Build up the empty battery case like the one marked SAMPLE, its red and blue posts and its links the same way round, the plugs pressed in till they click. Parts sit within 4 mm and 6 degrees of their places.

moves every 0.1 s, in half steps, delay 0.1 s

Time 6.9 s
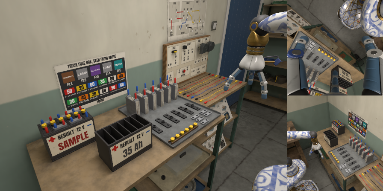C526 R609580427501600500438500421142t500418647i571541647m429541647e637510351

hold
R500496500
R500484500e500484500
R500468500e500466500
R500454500e500458500
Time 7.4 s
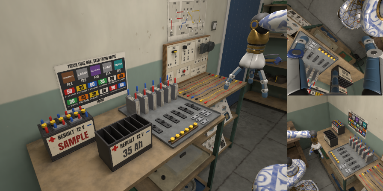C526 R608578427501600500438500421142t500418647i571541647m429541647e637509351

R500448500e500458500
R500452500e500458500
R500458500e500458500
R500458500e500458500
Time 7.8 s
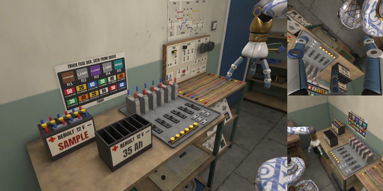C526 R609567427501600500438500421142t500418647i571541647m429541647e637500351

R500460500e500458500
R500458500e500458500
R500462500e500458500
R500474500e498462501
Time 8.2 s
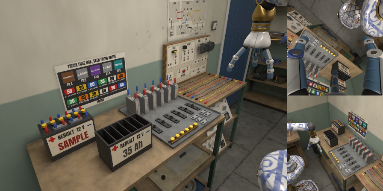C526 R609558427501600500438500421142t500418647i571541647m429541647e637491351

hold
hold
hold
hold
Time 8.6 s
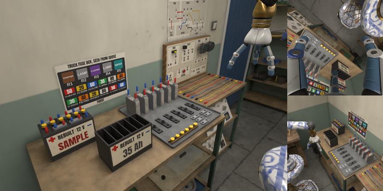C526 R609556427501600500438500421142t500418647i571541647m429541647e637486351

hold
hold
B504499498
B510496496
B516494493
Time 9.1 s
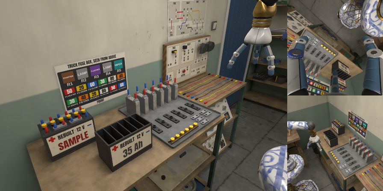C526 R609556427500600500438500422142t500418647i571541647m429541647e637486352

B522491490
B528489487
B533487485
B538485482
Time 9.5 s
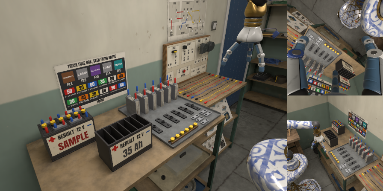C526 R606556437501600500436500423142t500418647i571541647m429541647e632486361

B541484481
B544483480
B546482479
B547482479
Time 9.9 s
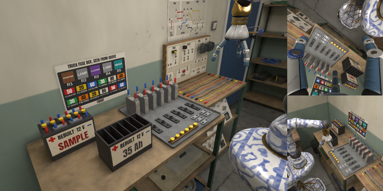C526 R602556458501600500431500428142t500418647i571541647m429541647e624486378

B546482479
B546482479
B544483480
B541484481
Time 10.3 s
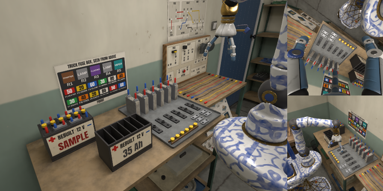C526 R599556477501600500427500432142t500418647i571541647m429541647e616486398

B537485483
B533487485
B527490488
B522492490
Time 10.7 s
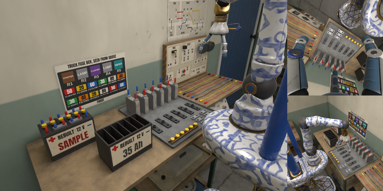C526 R597556497501600500423500436142t500418647i571541647m429541647e610486415

B516494493
B510496496
hold
hold
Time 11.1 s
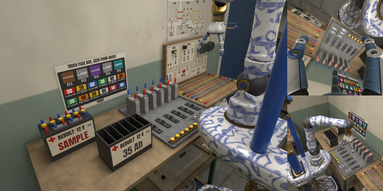C526 R597556504501600500422500437142t500418647i571541647m429541647e608486423

hold
R497500503
R487502510500502500500
R473506517497506499500
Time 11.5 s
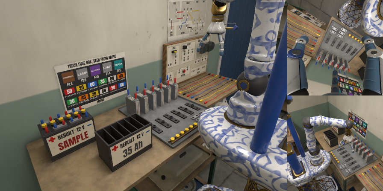C526 R596556504501600500422500438142t500418647i571541647m429541647e608486423

R454512530496510500500
R435520541494512501500
R418532547493514503500
R400544551489518505500e460524585
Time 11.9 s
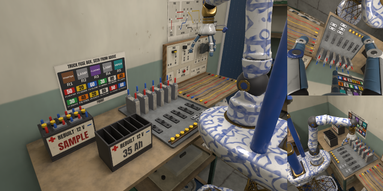C526 R585559511501600496417498444142t500418647i571541647m429541647e602487432

R387556552486520509500e461534597
R378568550482524513500e460546604
R364578540476526515500e460560609
R362586531473530519500e466572608
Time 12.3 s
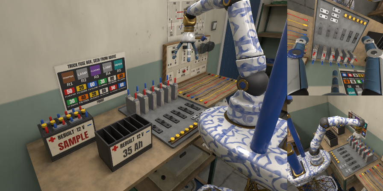C526 R560572521494598484410487459142t500418647i571541647m429541647e592495453

R363588523468534521500e473584605
R371582517463536524500e481592601
R382574512461536525500e489596591
R391564508459538526500e497600579
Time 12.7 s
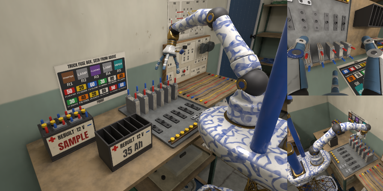C526 R534589525477591466406470484142t500418647i571541647m429541647e585513476

R408550510456538525500e504600566
R424540513455538523500e507598558
R441532516459534521500e511588543
R457522517463530519500e515578533
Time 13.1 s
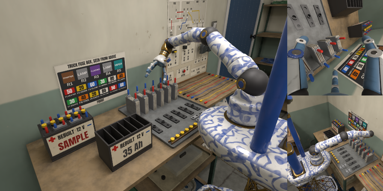C526 R511601527450569448414456525142t500418647i571541647m429541647e584536492

R471516518467526515500e512566525
R482512517475520512500e513548514
R488506512484514508500e510530508
hold
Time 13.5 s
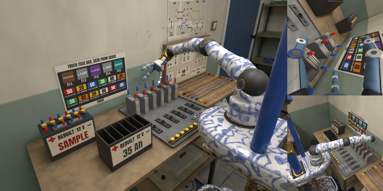C526 R504604530436553444423457547142t500418647i571541647m429541647e585550497

R498500501497502503500
hold
R501500502
hold
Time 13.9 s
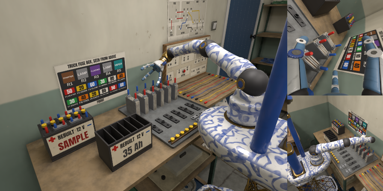C526 R503604530433549444426457551142t500418647i571541647m429541647e586552498

R499510498t500505500i496498500m504498500
R495530498502500499500
R493544499t500505500i496498500m504498500
R495548498t500503500i497498500m503498500
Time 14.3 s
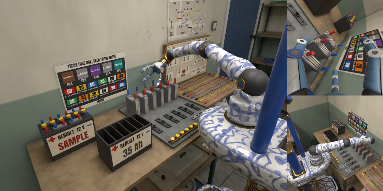C526 R503608530433550445425457551139t500423647i567539647m433539647e586554498

R497546497t500503500i496498500m504498500
R497542499t500503500
R500530500t500501501i497498501m503498501
R501514502t500510502i486492503m514492503
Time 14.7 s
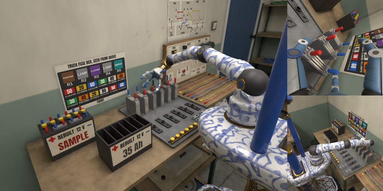C526 R502617530433550444425457550131t500426647i563537647m437537647e584560499

Rt500501500i501500500m499500500
Rt500507501i491495501m509495501
Rt500495498i507504497m493504497
Ri505503498m495503498
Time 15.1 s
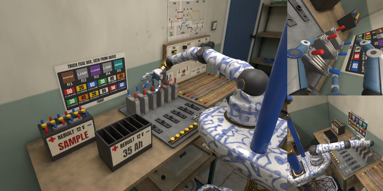C526 R502619530433550445425457550120t500431648i558534649m442534649e584562499

Rm493504498
hold
R500498500
hold
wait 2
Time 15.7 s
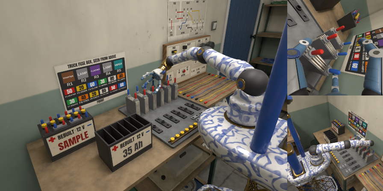C526 R502619530433550445425457550130t500427646i563536647m437537646e584561499

Rt500508500i496497500m505497500
Rt500513500i491495500m509494500
Rt500513500i490494500m511494500
Ri490494500m511494500
Rt500504500i490494500m501500500
Rt500503500i490494500m498500500
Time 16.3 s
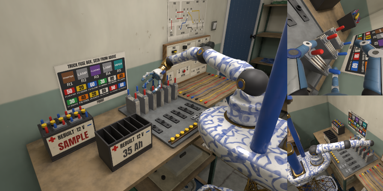C526 R502619530433550445425457550106t500440646i553530647m446532646e584562499

Rt500504500i490494500
Rt500507500i490494500
Rt500508500i490494500
Rt500508500i489494500
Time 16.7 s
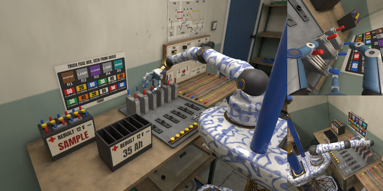C526 R502619530433550445425456550095t500445646i541524647m445532646e584561499

Rt500506500i489494500
Rt500493500i489494500
Ri489494500
Ri489494500
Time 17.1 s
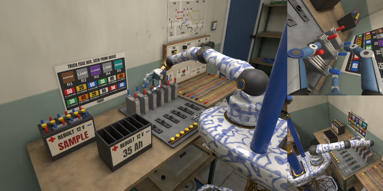C526 R502619530433550445425456550083t500449647i529517647m444532646e584561499

Rt500511499i493496497m511493501
Rt500523498i485491492m524486500
Rt500531495i478487485m535480496
Rt500525495i482490488m532480495
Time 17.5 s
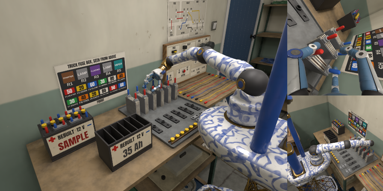C526 R502619530433550445425457550071t500451646i517510644m448531647e584562499

Rt500527494i487492492m531475493
R501496502i496498499m526473494
Ri499500502m524473494
Rm523472495
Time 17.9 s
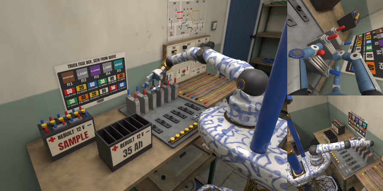C526 R502619530433550444425457551051t500455646i499499633m457533645e584562499

R501494502
R501492502
R500490500i500499499m522472495
R502488499
R502484499m522472495
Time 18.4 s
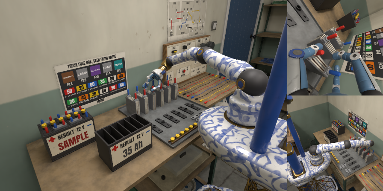C526 R502619530433550445426457551050t500455646i499500635m457531645e584562499

R502482499
R502480499
R503478501
R505470502
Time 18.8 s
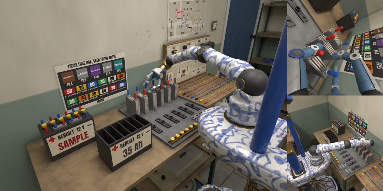C526 R502617530433549444426457551051t500455646i499499634m453528645e584560499

R504470500504500498500i500500501m527476495
R502478499
R502488499
hold
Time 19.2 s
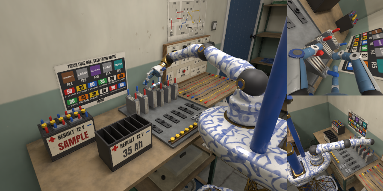C526 R502613530433550445426456551051t500455646i499499634m453528645e585557499

hold
hold
hold
R504492498
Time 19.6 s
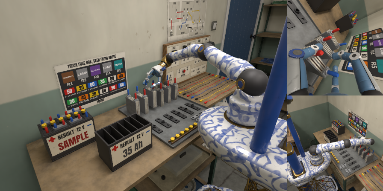C526 R502613530433550445426456551051t500455646i499499635m453528645e585557499

hold
hold
hold
R504490498
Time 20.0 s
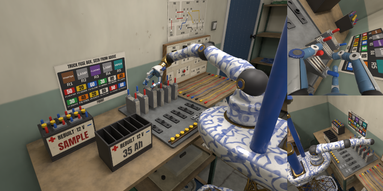C526 R502613530433550445426456551051t500455646i499499635m453528645e585557499

R506486495
R509480491504500498500
R516476486
R522466477
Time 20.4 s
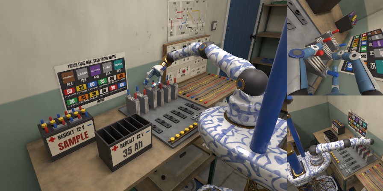C526 R503611529433550445426456550051t500455646i499499635m453528645e587554499

R529456467504500498500
R536444459
R541436450
R541432441504498500500
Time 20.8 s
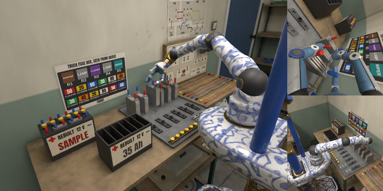C526 R508604523433550446426455550051t500455646i499499635m453528645e595540496

R539430436
R531432428
R520438425502498499500
R504446419503496501500
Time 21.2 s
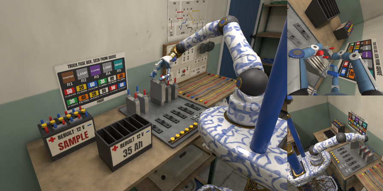C526 R516591509432551447427454550051t500455646i499499635m453528645e605521487

R490454416
R476464414
R462472412504498498500
R453478412
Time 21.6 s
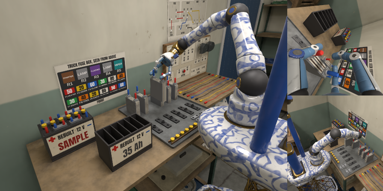C526 R514582491432550447427453549051t500455646i499499635m452527645e607509476

R446484412502496499500
R443488414
R439488416
R438488414
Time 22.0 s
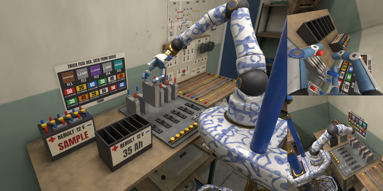C526 R501580472433550446426453547051t500455646i499499635m452527645e602504470

R440488413502498499500
R441490415
R439490416
R439488416502500499500
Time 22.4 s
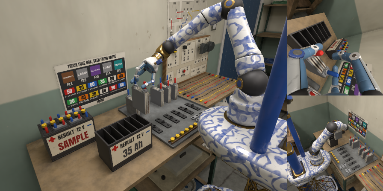C526 R487579453434550445425453546051t500455646i499499635m452527645e594503467

R439488416
R439488416502500499500
R440488418502498499500
R439486416
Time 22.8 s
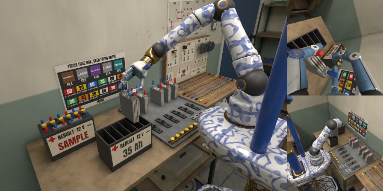C526 R473578434434551444425453546051t500455646i499499635m452527645e584504465

R443488419
R449488427
R452488434502500499500
R459488444
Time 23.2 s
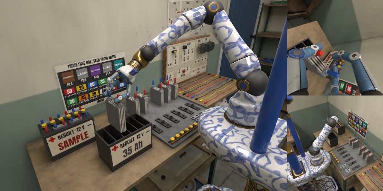C526 R460577417435551443424453545051t500455646i499499635m452527645e572506461

R466490454
R477490469503500501500
R485490481
R493490490
